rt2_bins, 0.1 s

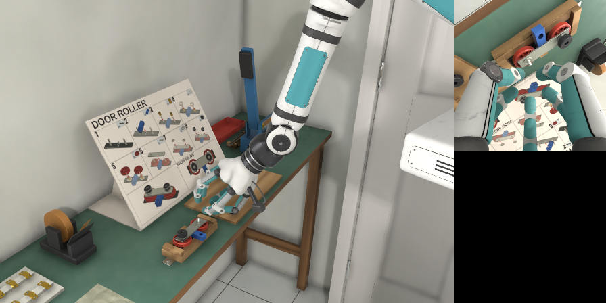R 537 375 82, 52 41 -75, 70 31 65, 36, tips 0 -26 147, 25 -8 147, 15 21 146, -16 21 147, -25 -8 146. Camera -153 959 665, 65 -61 -44, -68 -73 1

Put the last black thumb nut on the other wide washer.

0 129 123 128 106 116 155 197 128 128 128 128 128 128 128 128 128 128 128 128 128 128 128
